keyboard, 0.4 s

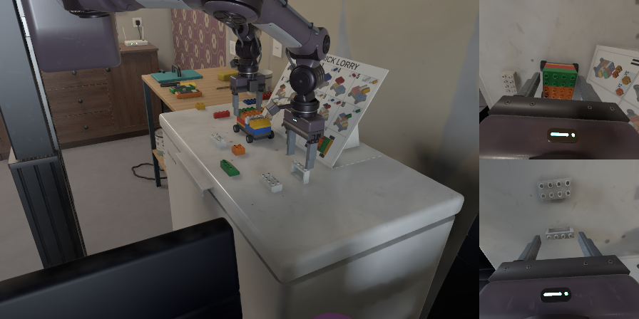R 158 410 802, 0 100 0, -43 0 90, 75. L 28 399 1135, 0 100 0, 90 0 44, 75. Base. Camera 475, 0 46 89, 100 0 0

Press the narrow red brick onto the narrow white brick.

L> r8
